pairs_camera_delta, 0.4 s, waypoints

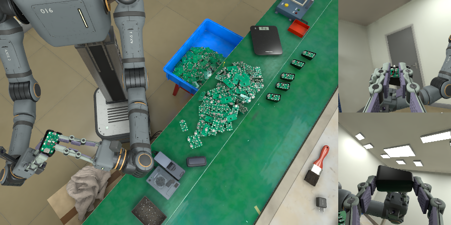R -350 98 655, 73 -49 -47, 1 69 -72, 66. L -291 88 634, -90 -32 -29, 13 -84 53, 15. Camera 1135, 1 -38 -93

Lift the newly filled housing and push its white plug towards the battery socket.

R: position x=+0 y=+0 z=+0 grip=-9 | L: position x=-10 y=-4 z=-5 rotation rx=+0.1 ry=-3.0 rz=+0.8
